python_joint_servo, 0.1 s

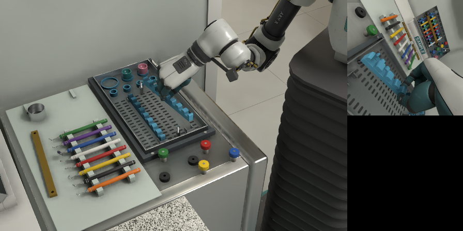R joints -5 22 136 -12 -92 10, 367 -374 85, 1 -41 -91, 98 -19 10, 3, tips 15 34 124, 16 57 125, 7 45 62, -10 43 56, -22 41 51. Torso joints 344. Base. Camera 1098 302 901, -56 -50 -67, -66 75 -1
arm.servo_j([-0.086, 0.377, 2.372, -0.202, -1.612, 0.168])
arm.gripper.move(0.003)
arm.move_thumb(0.015, 0.034, 0.124)
arm.move_index(0.016, 0.057, 0.125)
arm.move_middle(0.007, 0.045, 0.062)
arm.move_ring(-0.010, 0.043, 0.056)
arm.move_little(-0.022, 0.041, 0.051)
torso.move(0.344)
base.move(0.000, 0.000, 0.000)

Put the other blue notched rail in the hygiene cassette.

arm.servo_j([-0.150, 0.380, 2.385, -0.281, -1.653, 0.279])
arm.gripper.move(0.000)
arm.move_thumb(0.017, 0.047, 0.119)
arm.move_index(0.018, 0.044, 0.120)
arm.move_ring(-0.011, 0.042, 0.057)
arm.move_little(-0.021, 0.041, 0.051)
